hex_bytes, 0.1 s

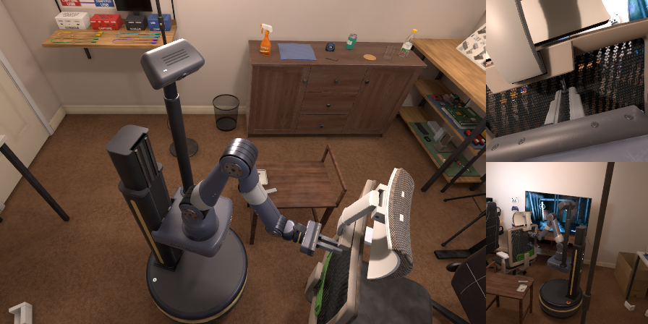R 358 855 392, 91 -7 -40, -40 0 -91, 11. Base. Camera 1783, 3 74 67, 100 -4 0

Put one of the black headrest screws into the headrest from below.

8158018047C87FF7FBFFA800800800
